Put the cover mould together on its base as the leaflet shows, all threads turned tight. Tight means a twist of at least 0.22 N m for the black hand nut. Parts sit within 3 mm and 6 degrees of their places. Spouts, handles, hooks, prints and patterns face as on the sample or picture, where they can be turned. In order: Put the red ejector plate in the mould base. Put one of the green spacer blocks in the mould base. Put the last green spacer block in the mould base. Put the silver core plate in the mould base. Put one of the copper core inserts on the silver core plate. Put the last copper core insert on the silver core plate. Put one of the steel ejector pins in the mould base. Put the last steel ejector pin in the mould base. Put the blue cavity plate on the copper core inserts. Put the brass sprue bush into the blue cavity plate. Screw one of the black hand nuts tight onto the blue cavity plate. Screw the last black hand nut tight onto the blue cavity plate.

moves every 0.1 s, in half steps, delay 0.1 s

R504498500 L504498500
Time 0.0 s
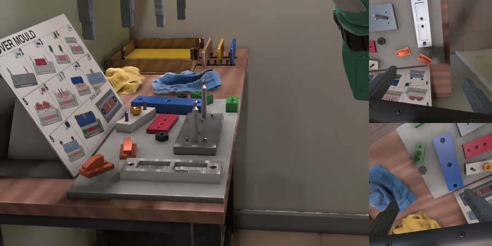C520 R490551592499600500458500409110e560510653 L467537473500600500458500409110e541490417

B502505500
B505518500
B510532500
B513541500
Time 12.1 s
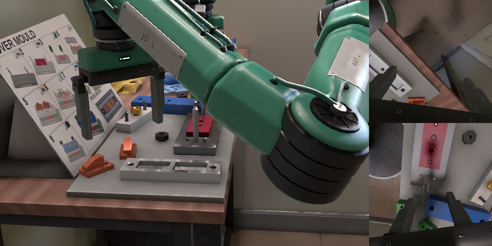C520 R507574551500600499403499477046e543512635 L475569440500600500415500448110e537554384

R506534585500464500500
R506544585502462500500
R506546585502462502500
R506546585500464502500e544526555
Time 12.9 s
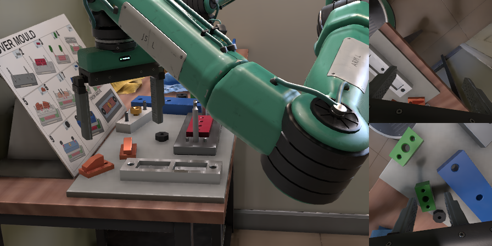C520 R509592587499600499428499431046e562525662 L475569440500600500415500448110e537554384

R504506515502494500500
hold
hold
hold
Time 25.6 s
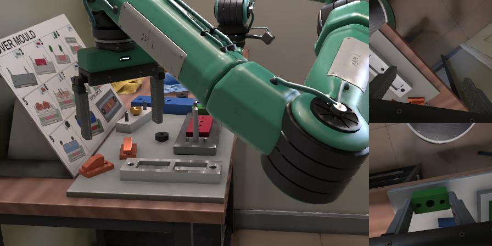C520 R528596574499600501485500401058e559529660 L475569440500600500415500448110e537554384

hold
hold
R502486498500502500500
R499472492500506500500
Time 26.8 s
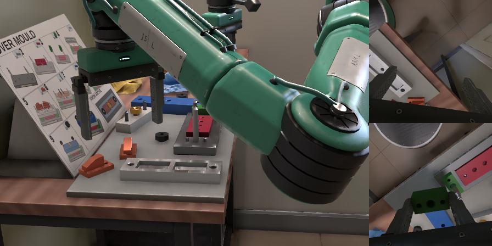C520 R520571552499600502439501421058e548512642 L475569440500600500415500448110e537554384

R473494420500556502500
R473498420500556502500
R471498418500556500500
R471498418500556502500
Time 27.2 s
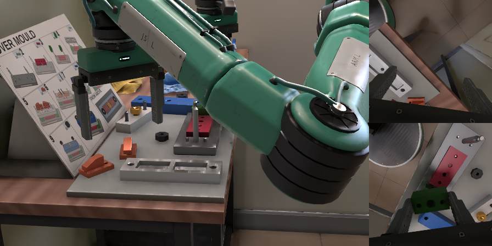C520 R513570534500600502412501453058e540507624 L475569440500600500415500448110e537554384

R473498420500554502500
R475498425500552502500
R476498433500548502500
R480498443500538502500
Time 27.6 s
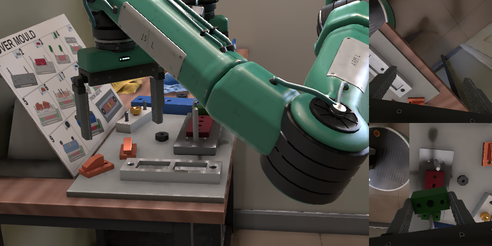C520 R507570516501600502400501492058e535506605 L475569440500600500415500448110e537554384

R487498458500530502500
R491502471500520502500
R496506483500512500500
R501510494e500500486
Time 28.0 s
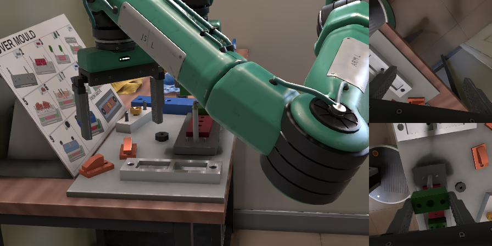C520 R503571507501600502401500513058e533505595 L475569440500600500415500448110e537554384

Re501498494
R504500500500500502500
hold
hold
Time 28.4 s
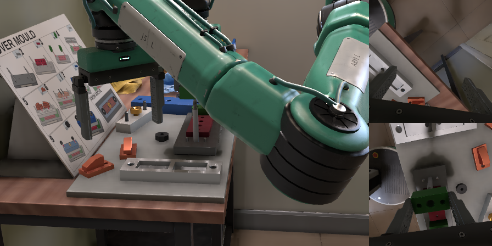C520 R503572507500600502401500514058e533505593 L475569440500600500415500448110e537554384

R502496500498500502500
R504498498496500502500
R504510500
R504526500
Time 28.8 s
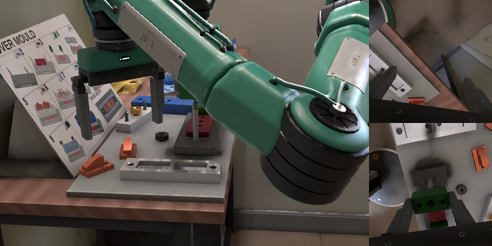C520 R503572507500600501401500514058e533505594 L475569440500600500415500448110e537554384

R504538500
R504546500
R504550500
R504552502
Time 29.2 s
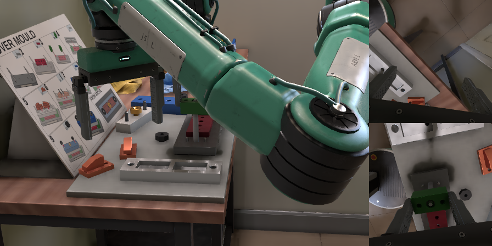C520 R503581507500600501401500514058e532509594 L475569440500600500415500448110e537554384

R502552500
R504550500
R504540500
R504530500
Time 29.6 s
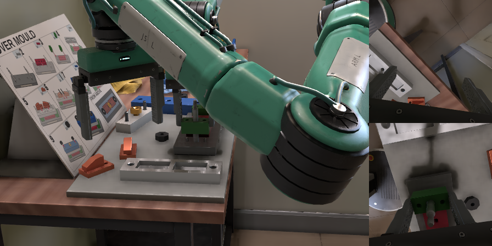C520 R503592507500600501401500514058e531515593 L475569440500600500415500448110e537554384

R504524500
R504518500498500500500
R502512502
R502504502
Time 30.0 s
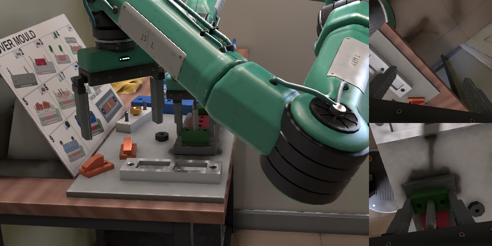C520 R503597507500600500401500514058e530518593 L475569440500600500415500448110e537554384

hold
hold
R502500500
R502498500500500500511
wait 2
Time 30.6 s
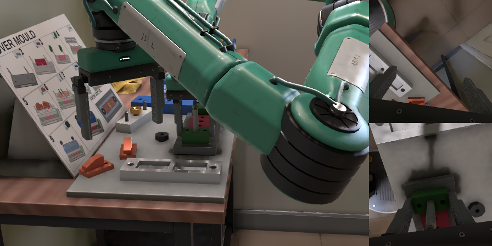C520 R503597507500600500401500514063e530518593 L475569440500600500415500448110e537554384

R504496502
hold
R502498502
hold
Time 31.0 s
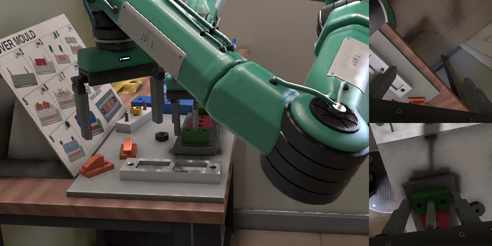C520 R503596507500600500401500514069e530518593 L475569440500600500415500448110e537554384

hold
hold
R504486500
R504472502 L504498502
R505454513 L511498513500508500500
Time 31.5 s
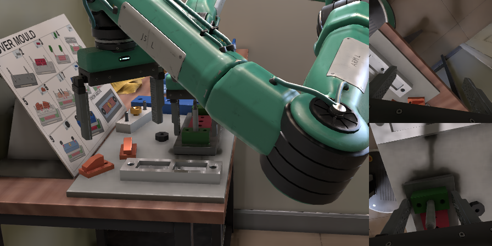C520 R503596507500600500401500514069e530517593 L475569440500600500415500448110e537554384

R505436527 L517502528500516500475
R508426549 L523512547500526500500
R512426568 L529524560500534500460
R515428580 L533536564500536500471
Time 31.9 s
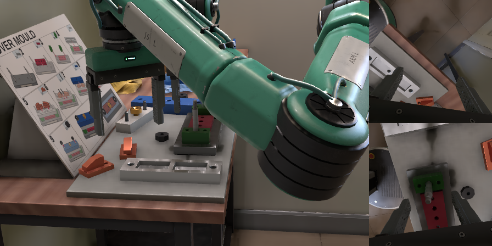C520 R504583512499600500401499514069e532510600 L477571446500600500409500458085e536552384

R516434586 L533546566500536500463
R516454588 L533550564500536500500
R516472588 L533550564500536500490
R516488586e533492576 L533546564500536500500
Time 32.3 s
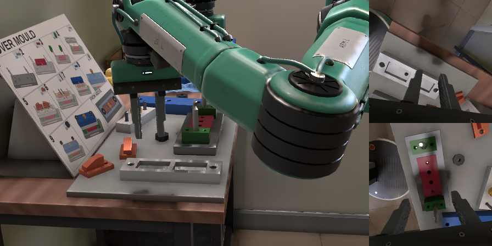C520 R507570531499600500401499514069e539503618 L484581460500600499401500485027e533545385

R516496588e536496575 L531540562502536500500
R516498588e538502573 L526528549502530500500
R516498588e540506571 L518516534500520500500
R516498588e544506572 L510506517500510500500
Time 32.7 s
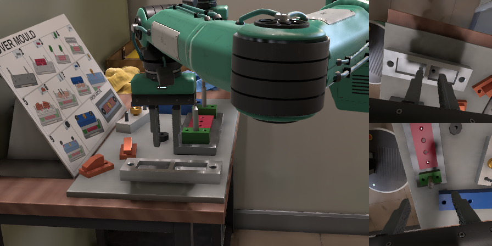C520 R510568550499600500401499514069e547502635 L490590473500600499401500511025e526531388

R516500588 L505500507
R516500586 L504498500502500500500
R516498586
R518498589
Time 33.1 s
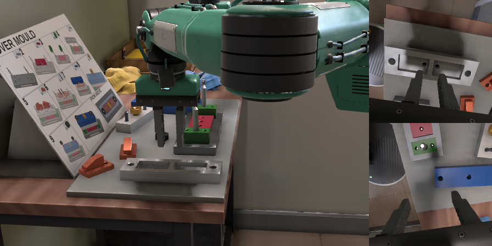C520 R513568570499600500401499514069e558504651 L491591476500600500401500515025e524528389

R518498591
R516500590e560510553
R516500588e561508549
R515498580e557512543 L502498500e494500501
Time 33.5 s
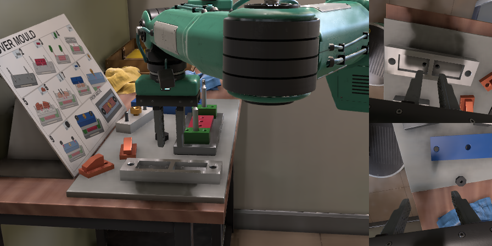C520 R516568590499600500401499514069e571506665 L491591476500600500401500515025e525528389

R512498570e550512536
R510498552
R506498531
R504498515
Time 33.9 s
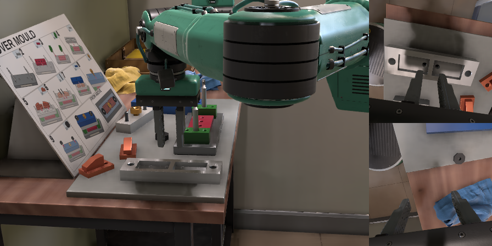C520 R518568605499600500401499514069e582509672 L491591476500600500401500515025e524529389

hold
hold
L502510500
L500526502
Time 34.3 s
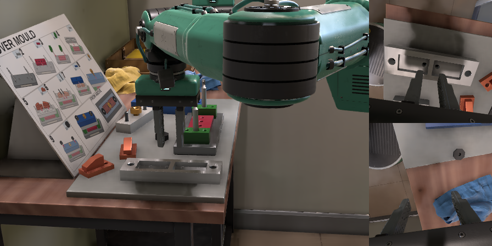C520 R519568607500600500401500514069e584509673 L491591476500600500401500515025e524529389

L502540502
L502546502
L502538500
L502526500
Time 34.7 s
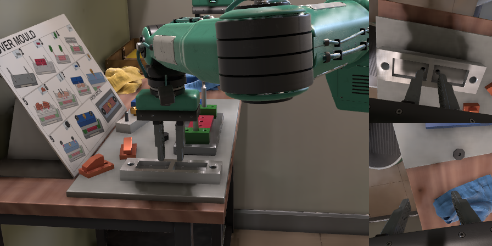C520 R519568607500600500401500514069e584509673 L491599476500600500401500515025e523528390

L504512500
L504502500500498500500
hold
hold
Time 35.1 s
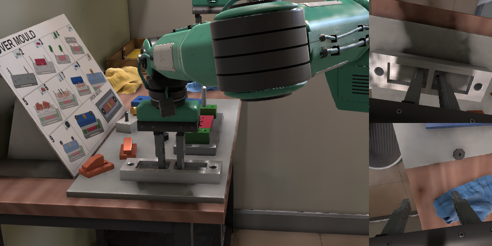C520 R519568606500600500401499514069e584509673 L491603476500600500401500515025e522527391

L502498500500500500475
hold
hold
hold
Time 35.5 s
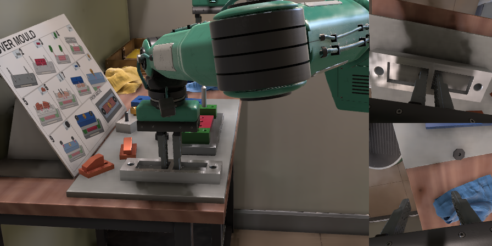C520 R519568606500600500401499514069e584509673 L491603476501600500401501514008e522527391

hold
L502492500
L502486500
L502476500
L504470500
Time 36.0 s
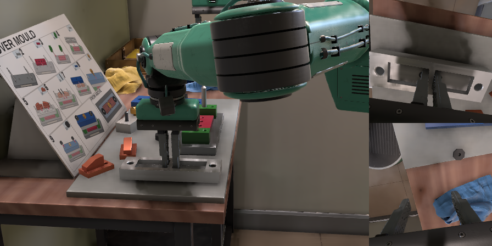C520 R519568606500600500401500514069e584509673 L491602476501600500401501514009e522528391

L504466500
L502472500
L500482502
hold
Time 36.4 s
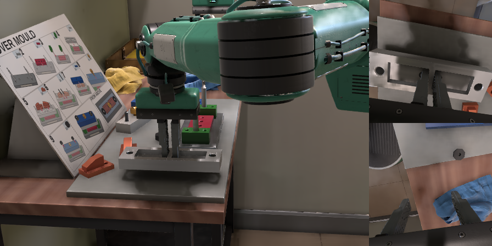C520 R519568606500600500401499514069e584509673 L491597476500600500401500514009e524528390

L504494500
hold
L504492500
L502482502
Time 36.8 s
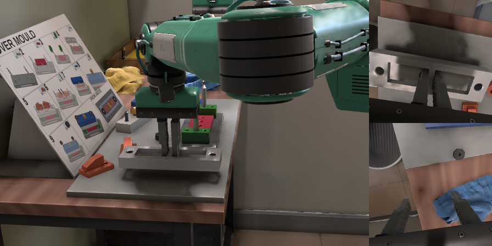C520 R519568606500600500401500514069e584509673 L491597476500600500401500514009e524528390

L504466504500498502500
L507444513500488502500
L511426525500478500500
L515416542500464500500e474426531
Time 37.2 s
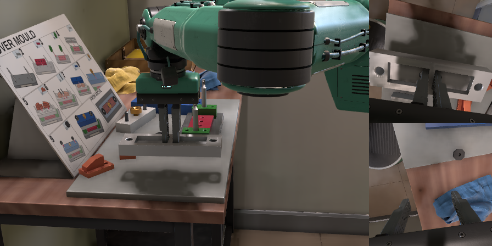C520 R519568606500600500401500514069e584509673 L491588478500600500400500508009e523526390

L520418557498452500500e465414544
L526434571500438500500e460400564
L529454582500428500500
L530474586500422500500
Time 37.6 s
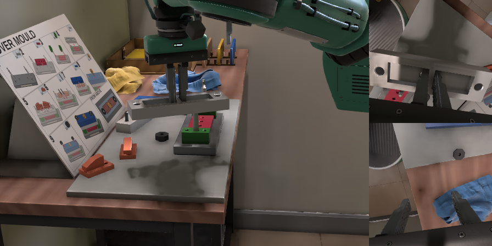C520 R519568606500600500401500514069e584509673 L495573491500600500405500467009e517508399

L530488588500422502500
L530496588500422502500e461418606
L530498588500422500500
L527498580502428500500
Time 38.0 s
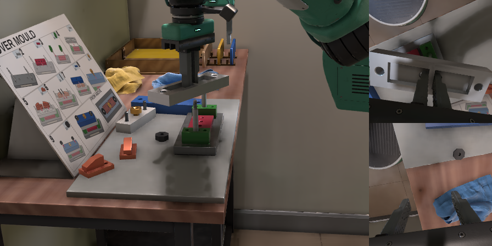C520 R519568607500600500401500514069e583509673 L502571510500600499440499420009e509486421

L522496569502438502500e473476579
L518496552500452500500e466510552
L514500536502466500500e470518535
L508504521502480500500e475518521
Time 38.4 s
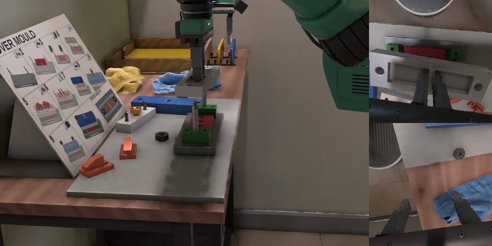C520 R519568607500600500401499514069e584509673 L506572524500600499479499402009e503479438

L505508509502492500500e481520512
L504506502500496500500e487514505
Le496506504
hold
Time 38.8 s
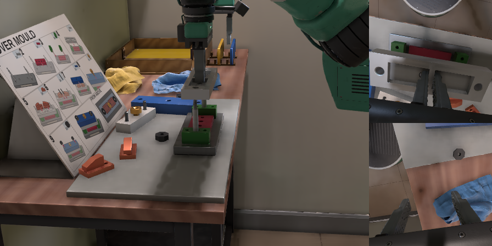C520 R519568607500600500401500514069e584509673 L506574526500600500486500401009e499482441

R502498500
hold
hold
L500496498
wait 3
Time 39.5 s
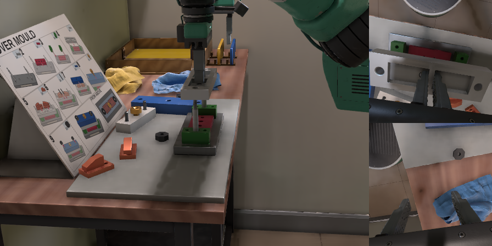C520 R519568607500600500401500514069e584509673 L506574526500600500486500401009e499482441

L502496502502500500500
L500498504
L500508504502502500500
L502518502
L504528498
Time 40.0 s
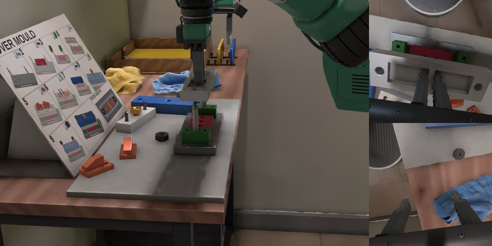C520 R519568607500600500401499514069e584509673 L506575527500600501485501401009e498483441

L502536498
L502538498
L502536500
L502532500
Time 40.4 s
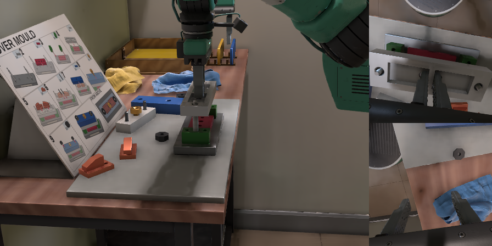C520 R519568607500600500401499514069e584509673 L506583527500600501485501401009e495485444

L502528500
L504522498e487518511
L502514498
L502506498
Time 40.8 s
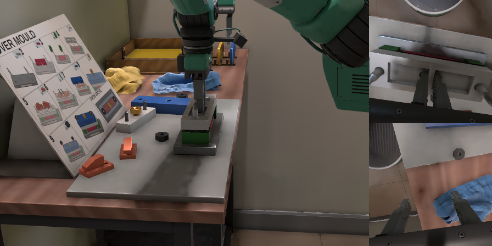C520 R519568607499600500401499514069e584509673 L506591527500600501485501401009e493488448

hold
hold
L502502500500498500513
hold
hold
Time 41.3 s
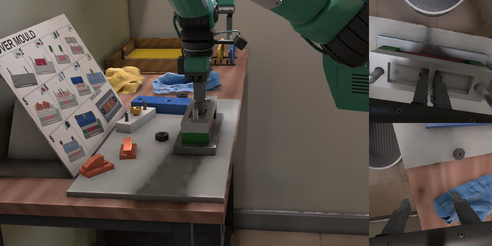C520 R519568607499600500401499514069e584509673 L506592527500600501486501401012e492489448

L502500498
hold
hold
L502486498
L502474498
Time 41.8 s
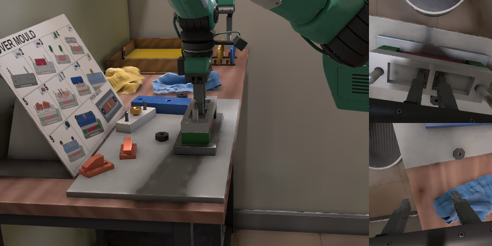C520 R519568607500600500401499514069e584509673 L506592527500600501486501401022e492489448

L495470493500498502500
L484474484498492502500
L463484470498482504500
L445494455497472506500
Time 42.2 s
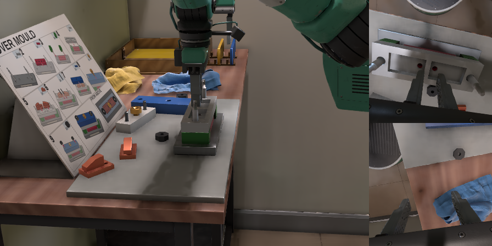C520 R519568607499600500401499514069e584509673 L503586524499600500490500400022e495487444

L434500446495466505500e512518447
L427504439495464507511
L425508439495464509500
L427510439495462509500
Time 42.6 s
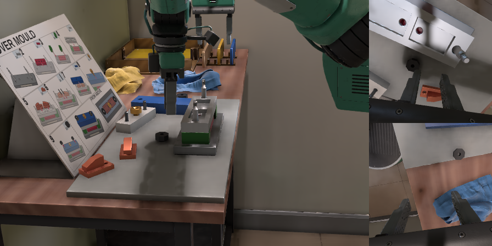C520 R519568607500600500401500514069e584509673 L487587512495600496516497401033e498490432

L427512439497462510500
L425512439497464510500
L423512439497464510500e505522472
L425512439497464512500e503524478
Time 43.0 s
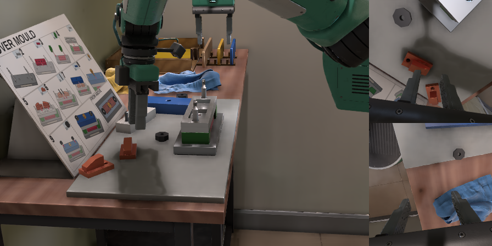C520 R519568607499600500401499514069e584509673 L471590498490599492544497410033e501493424

L430512442499466512500
L436508448499468510500
L454504462499476508500
L473502477499486506500
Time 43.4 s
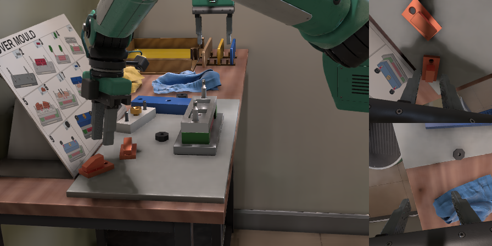C520 R519568606500600500401499514069e584509673 L455593486486598488565500424033e503497419

L489498491
hold
hold
L502498500
